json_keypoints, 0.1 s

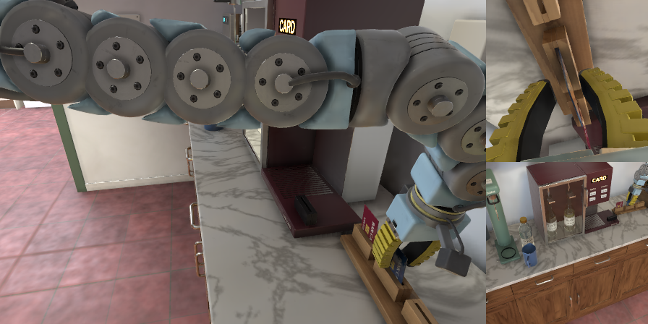R 723 -297 71, 13 22 -97, -85 53 1, 29. Base. Camera 306 -429 433, 54 71 -46, 80 -60 0
{"arm": {"points": [707.9, -323.4, 186.9, 744.1, -310.4, 70.6, 702.6, -284.4, 71.0]}, "base": [0.0, 0.0, 0.000]}

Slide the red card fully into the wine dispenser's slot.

{"arm": {"points": [711.5, -318.0, 187.5, 747.4, -304.7, 71.3, 706.7, -279.1, 71.5]}, "base": [0.0, 0.1, 0.000]}
